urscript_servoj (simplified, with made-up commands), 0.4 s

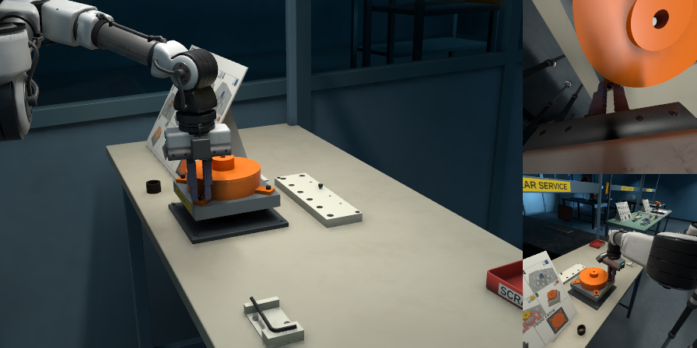R joints -81 106 96 136 -98 -75 -133, 565 81 86, -1 0 -100, 99 -16 -1, 13. Torso joints 673. Base. Camera 263 -946 490, 36 87 -33, 92 -39 -3
servoj([-1.4178, 1.8510, 1.6706, 2.3699, -1.7052, -1.3054, -2.3294])
rq_move(225)
set_torso([0.673])
set_base([0.000, 0.000, 0.0000])

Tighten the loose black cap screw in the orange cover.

servoj([-1.4172, 1.8498, 1.6710, 2.3692, -1.7046, -1.3058, -2.3281])
rq_move(255)
